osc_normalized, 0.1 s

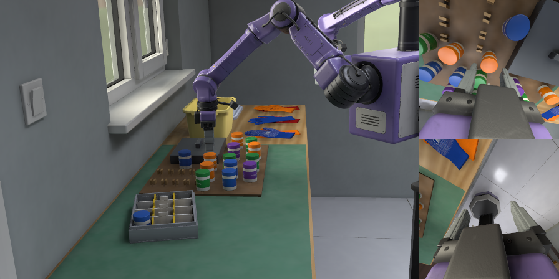R 513 -152 241, 0 0 -100, 0 -100 0, 94. L 490 437 101, 0 1 -100, 81 -59 0, 54. Base. Camera -914 1364 604, 80 -53 -28, -56 -83 -5

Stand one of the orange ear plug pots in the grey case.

[0.000, 0.000, 0.000, 0.000, 0.000, 0.000, -1.00, 0.002, 0.001, 0.001, -0.007, 0.000, 0.002, -0.15, 0.000, 0.000, 0.000]
